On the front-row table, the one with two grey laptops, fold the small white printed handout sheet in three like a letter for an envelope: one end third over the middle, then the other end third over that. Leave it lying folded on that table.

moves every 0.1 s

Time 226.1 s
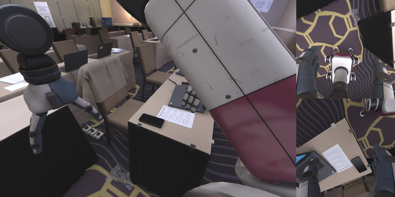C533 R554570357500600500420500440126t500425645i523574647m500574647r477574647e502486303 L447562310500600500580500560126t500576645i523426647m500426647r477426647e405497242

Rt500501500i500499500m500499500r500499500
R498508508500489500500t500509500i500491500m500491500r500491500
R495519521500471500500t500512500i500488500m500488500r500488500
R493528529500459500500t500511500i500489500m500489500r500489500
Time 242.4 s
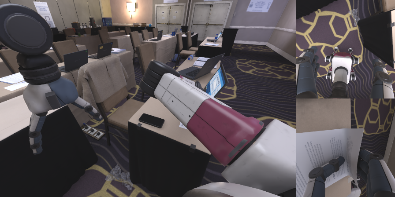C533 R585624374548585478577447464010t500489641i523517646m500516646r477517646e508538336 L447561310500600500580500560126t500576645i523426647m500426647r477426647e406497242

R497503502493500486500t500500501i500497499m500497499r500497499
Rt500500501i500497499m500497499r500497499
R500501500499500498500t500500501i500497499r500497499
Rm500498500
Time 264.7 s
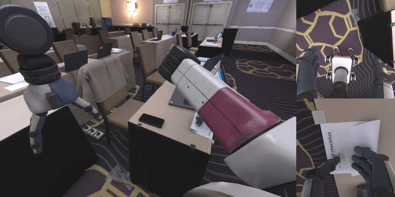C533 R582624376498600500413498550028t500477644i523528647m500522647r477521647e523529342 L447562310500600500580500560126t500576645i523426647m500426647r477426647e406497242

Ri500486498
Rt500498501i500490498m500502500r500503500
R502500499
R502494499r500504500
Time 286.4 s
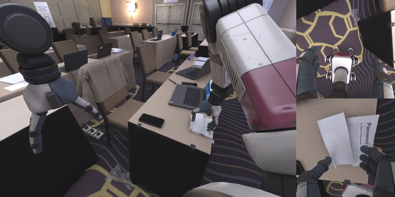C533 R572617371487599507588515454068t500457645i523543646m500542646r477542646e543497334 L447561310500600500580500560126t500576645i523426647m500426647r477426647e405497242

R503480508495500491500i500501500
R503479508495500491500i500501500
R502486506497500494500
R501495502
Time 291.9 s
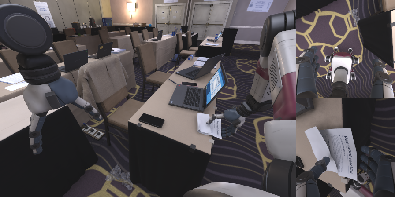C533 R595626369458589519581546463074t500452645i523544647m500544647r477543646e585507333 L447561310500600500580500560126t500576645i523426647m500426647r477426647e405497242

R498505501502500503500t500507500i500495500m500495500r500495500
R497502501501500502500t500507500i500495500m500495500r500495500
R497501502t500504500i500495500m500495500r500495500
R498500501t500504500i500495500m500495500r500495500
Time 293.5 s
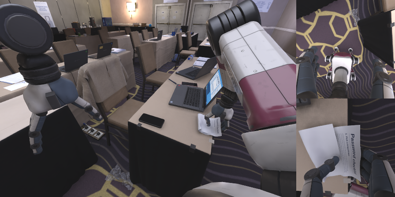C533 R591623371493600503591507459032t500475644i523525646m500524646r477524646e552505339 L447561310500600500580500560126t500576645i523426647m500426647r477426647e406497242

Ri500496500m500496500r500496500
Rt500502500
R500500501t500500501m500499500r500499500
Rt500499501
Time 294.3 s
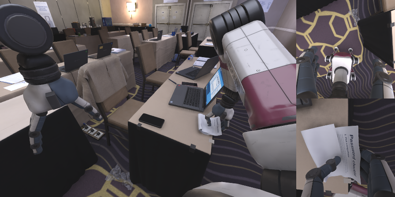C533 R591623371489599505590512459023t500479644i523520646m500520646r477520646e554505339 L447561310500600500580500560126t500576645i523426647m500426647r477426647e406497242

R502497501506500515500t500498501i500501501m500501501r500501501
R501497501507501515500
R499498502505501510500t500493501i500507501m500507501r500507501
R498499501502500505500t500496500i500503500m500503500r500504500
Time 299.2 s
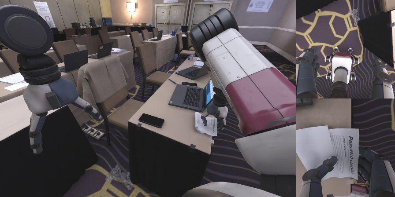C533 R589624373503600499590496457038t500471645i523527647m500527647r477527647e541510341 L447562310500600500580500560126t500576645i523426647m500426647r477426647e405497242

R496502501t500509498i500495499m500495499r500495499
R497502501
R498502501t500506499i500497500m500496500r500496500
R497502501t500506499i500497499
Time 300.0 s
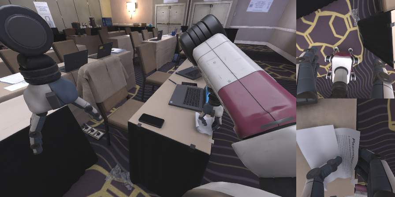C533 R586625375508600496590491456018t500483642i523519646m500519646r477519646e535513341 L447562310500600500580500560126t500576645i523426647m500426647r477426647e405497242

R494500503494500487500t500503500i500496500m500497500r500496500
R492500504492500484500m500496499r500496499
R492501504491500482500t500503500i500496499m500496499
R494502503491500482500i500496499m500496499r500496499
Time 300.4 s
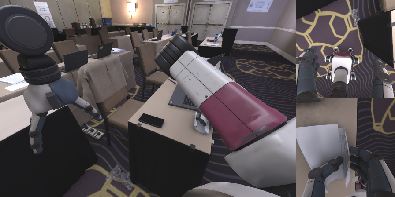C533 R584624375526596487586471458013t500486642i523517646m500517646r477516646e518525339 L447562310500600500580500560126t500576645i523426647m500426647r477426647e405497242

R495502503492500482500t500502500
R495503503492500484500t500502500i500497500m500496500
R496503502495500490500r500497500
Rt500501500i500498500
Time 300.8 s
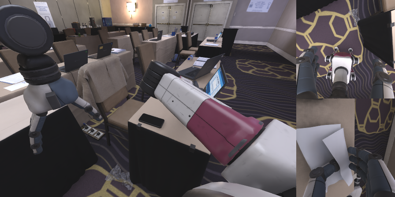C533 R582624376548584477576446463009t500490642i523513645m500516646r477513645e508539336 L447562310500600500580500560126t500576645i523426647m500426647r477426647e405497242

Rt500501500i500498500m500495499r500497500
Ri500498500
Rt500501500i500498500r500497499
Rt500501500m500496499
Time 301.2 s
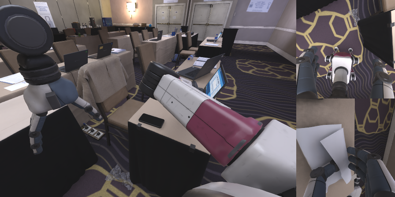C533 R582624376548584477576446463006t500490642i523512645m500514646r477512646e508539336 L447562310500600500580500560126t500576645i523426647m500426647r477426647e405497242

R500501500t500501500m500496499r500497499
Rt500501500i500498499
R501501500501500502500t500501500
R503500499504500509500i500498500
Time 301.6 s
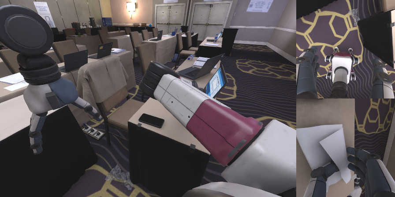C533 R582625376548585477576447463003t500491642i523510645m500512646r477511645e508538336 L447562310500600500580500560126t500576645i523426647m500426647r477426647e405497242

R505500498507500515500i500499500
R507499497508500517500t500498501i500501500m500499500r500500501
R507499497508500517500t500492503i500505501m500504501r500505501
R507500497508500516500t500490503i500507501m500506501r500507501e539463506
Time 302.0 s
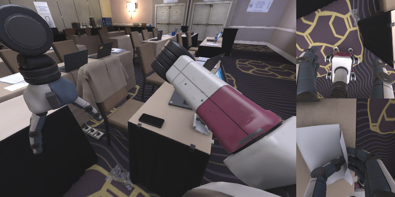C533 R584625375527595487586470459003t500490642i523511645m500511645r477511646e519524340 L447562310500600500580500560126t500576645i523426647m500426647r477426647e405497242

R506500497507500514500t500489503i500508502m500508502r500508501e540467504
R506500497506500513500t500489503i500506501m500506501e539472502
R505500497506500513500t500488502i500505500m500505500r500505500e540477501
R505499498507500515500t500489502i500503500
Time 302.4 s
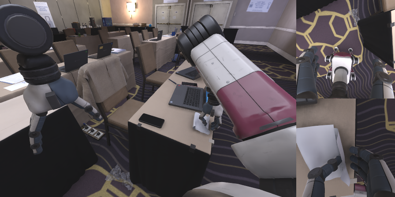C533 R586624374507600496590492457020t500481645i523519647m500518647r477519647e536511341 L447561310500600500580500560126t500576645i523426647m500426647r477426647e405497242

R504498498508500516500t500488501i500504500m500504500r500504500
R503497498508500517500t500496500
R501496499508500515500t500498499i500505500m500505500r500505500
R500497500506500512500
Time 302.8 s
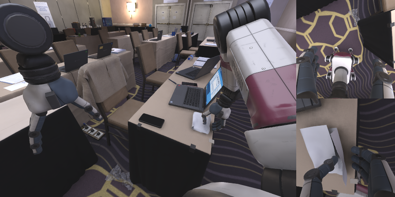C533 R587623374484598508589518457032t500473645i523522647m500522647r477522647e557503338 L447561310500600500580500560126t500576645i523426647m500426647r477426647e405497242

R499497500504500509500t500498500i500505500m500505500r500505500
R499498501503500507500m500504500
R499498501503501505500t500495500i500505500m500505500r500505500
R499498501502500504500t500496500m500504500
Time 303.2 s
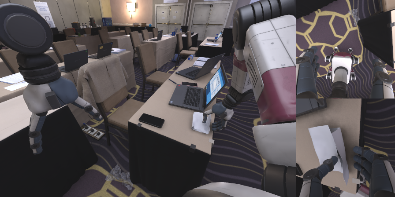C533 R586622374473596513586530458039t500471645i523527647m500527647r477527647e566502336 L447561310500600500580500560126t500576645i523426647m500426647r477426647e405497242

R498498501501500503500t500494500i500506500m500505500r500505500
R498499501501500502500t500496500i500504500m500504500r500504500
R497499501t500494500i500506500m500506500r500505500
R497498501t500496500i500504500m500504500r500504500
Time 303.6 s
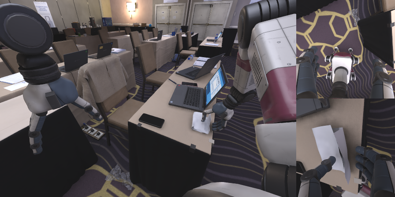C533 R585621374470594514585533459048t500467645i523532647m500532647r477532647e568501335 L447561310500600500580500560126t500576645i523426647m500426647r477426647e405497242

R497498502t500494500i500506500m500506500r500506500
R497499502i500504500m500504500
R497499501499500499500t500494500i500505500m500506500r500506500
R497499501i500504500m500504500
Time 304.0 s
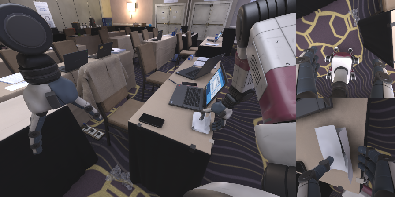C533 R584620375471594514585533459059t500461645i523538647m500537647r477537647e566501336 L447561310500600500580500560126t500576645i523426647m500426647r477426647e405497242

R497500501499500498500t500494500i500505500m500505500r500505500
R497500502i500504500m500504500r500504500
R497499502499500498500t500494500i500506500m500506500r500505500
R497499502499500498500m500504500r500504500
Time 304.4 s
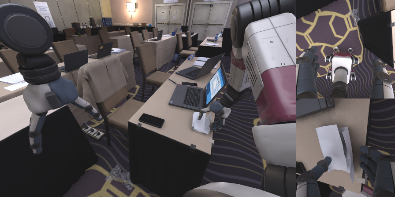C533 R583620376473595513586530458071t500455645i523543647m500543647r477543647e563501336 L447561310500600500580500560126t500576645i523426647m500426647r477426647e405497242

R497500501499500498500t500494500i500506500m500506500r500506500
R497500501i500504500m500504500
R497499502499500499500t500494500i500505500m500505500r500506500
R497499502499500498500m500504500r500504500
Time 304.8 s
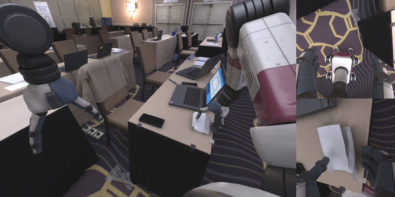C533 R582620376475596512586528458080t500451645i523548647m500548647r477548647e560501337 L447561310500600500580500560126t500576645i523426647m500426647r477426647e405497242

R497500501t500494500i500505500m500505500r500505500
R497500501500500499500i500504500m500504500
R497499502500500499500t500495500i500505500m500505500r500505500
R497499502499500498500t500496500i500504500m500504500r500504500
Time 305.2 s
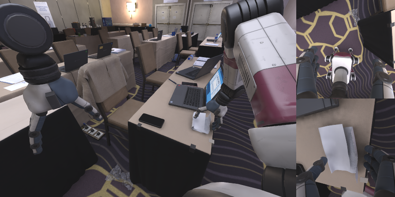C533 R580620377477597511587526458090t500445645i523553647m500553647r477553647e558501337 L447561310500600500580500560126t500576645i523426647m500426647r477426647e405497242

R497500501
hold
hold
hold
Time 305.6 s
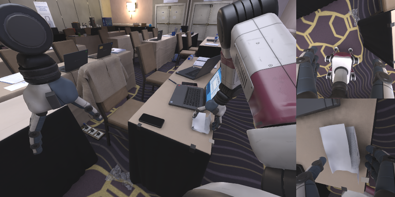C533 R580620377479597510587524458096t500442645i523556647m500556647r477556647e556501337 L447561310500600500580500560126t500576645i523426647m500426647r477426647e405497242

hold
R498500501500500499500t500496500i500504500m500504500r500504500
R497500502499500498500
R496501502t500494500i500506500m500506500r500506500
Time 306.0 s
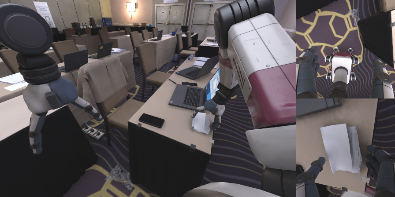C533 R579620378480597510588522458101t500440645i523559647m500559647r477559647e554501337 L447561310500600500580500560126t500576645i523426647m500426647r477426647e405497242

R496502502499500498500t500496500i500503500m500503500r500503500
R496502502498500497500t500494500i500505500m500505500r500505500
R496503502497500495500t500497500i500502500m500502500r500502500
R495506503495500490500
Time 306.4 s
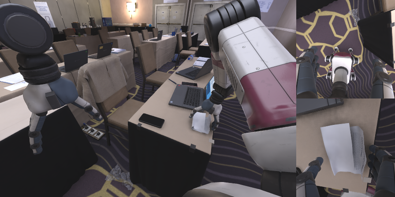C533 R577621378486599506589515457112t500434645i523564647m500564647r477564647e549503338 L447561310500600500580500560126t500576645i523426647m500426647r477426647e405497242

R496509503494500486500t500503500i500497500m500497500r500497500
R496508502495500488500t500506500i500499500m500499500r500499500
R497505501497500493500t500504500i500498500m500498500r500498500
Rt500500501i500501500m500501500r500501500
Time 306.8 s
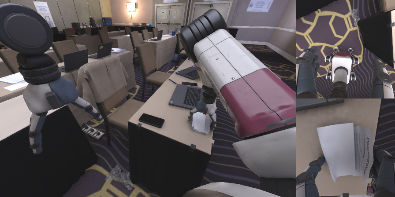C533 R576624379500600500590500456106t500438645i523562647m500562647r477562647e535510340 L447561310500600500580500560126t500576645i523426647m500426647r477426647e405497242

R498500501t500502501i500498500m500498500r500498500
Rt500502500i500496500m500496500r500496500
R498500501t500503499i500492500m500492500r500492500
R498500501499500499500t500502499i500496500m500496500r500496500
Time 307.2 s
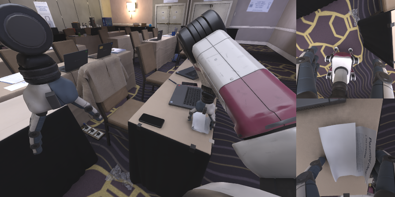C533 R575624379501600500590499456099t500440645i523557647m500557647r477557647e534510340 L447561310500600500580500560126t500576645i523426647m500426647r477426647e405497242

R497499501499500498500t500506500i500496500m500496500r500496500
R496499501499500498500t500507500i500496500m500496500r500496500
R496499502499500498500t500509500
R497499502499500497500i500496500m500496500r500496500
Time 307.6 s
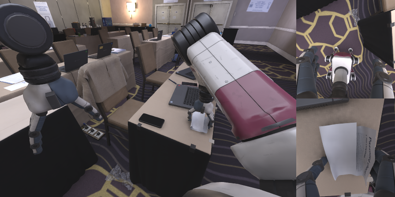C533 R574623380504600498590496456088t500447645i523553647m500553647r477553647e530512339 L447561310500600500580500560126t500576645i523426647m500426647r477426647e405497242

R497499502499500497500i500496500m500496500r500496500
R496499502498500497500t500505500i500496500m500496500r500496500
R496498502498500496500i500496500m500496500r500496500
R496498501498500496500t500506500i500496500m500496500r500496500
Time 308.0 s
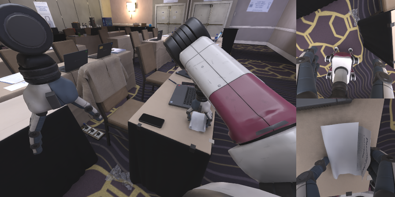C533 R572623381509599496590490457080t500452645i523549647m500549647r477549647e526514339 L447561310500600500580500560126t500576645i523426647m500426647r477426647e405497242

R497499501498500496500t500501500i500496500m500496500r500496500
R498499501499500497500i500495500m500496500r500495500
R499500501t500501500i500495500m500495500r500495500
hold
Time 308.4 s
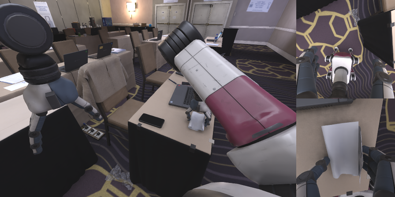C533 R572622381513599494589486457074t500452645i523544647m500544647r477545647e522516338 L447561310500600500580500560126t500576645i523426647m500426647r477426647e405497242

Rt500503500
Rt500499500i500500499m500500499r500499500
Rt500503500i500498500m500498500r500498500
Rt500507500i500496500m500496500r500496500
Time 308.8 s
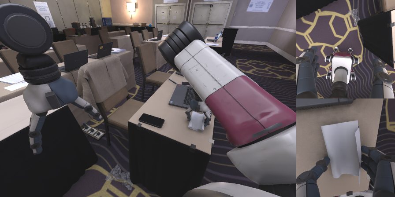C533 R572622381512599494589486457072t500453645i523542646m500542646r477544647e522516338 L447561310500600500580500560126t500576645i523426647m500426647r477426647e405497242

Rt500510499i500495500m500495500r500494500
Ri500495500m500495500
Ri500496500m500496500r500493500
Ri500496500m500496500
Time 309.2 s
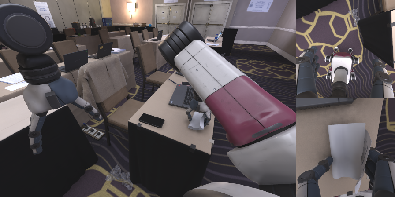C533 R572622381512599494589486457060t500460645i523538647m500537647r477540647e522516338 L447561310500600500580500560126t500576645i523426647m500426647r477426647e405497242

Rt500497500i500504500m500504500r500501500
Rt500495501i500506500m500506500r500504500
hold
Rt500497500
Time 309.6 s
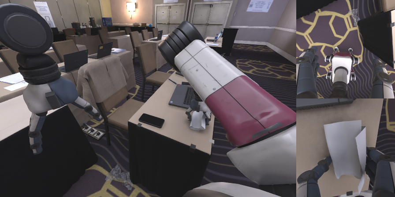C533 R572623381512599494589486457067t500457645i523542647m500542647r477541647e522516338 L447561310500600500580500560126t500576645i523426647m500426647r477426647e405497242

hold
hold
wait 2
R501501500503500507500t500498500i500502500m500502500r500503500
R502502499506500514500
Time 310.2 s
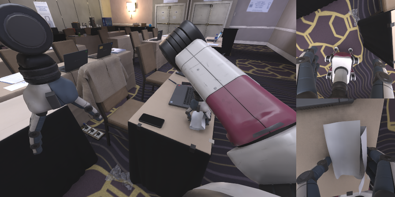C533 R572623381512599495589487457068t500456645i523542647m500542647r477542647e525514339 L447561310500600500580500560126t500576645i523426647m500426647r477426647e405497242

R503500499508500517500r500502500
R502497499508500517500t500497500i500503500m500503500r500502500
R502495499508500517500i500502500r500502500e555478497
R503494498508500516500t500501500i500499500m500499500r500499500
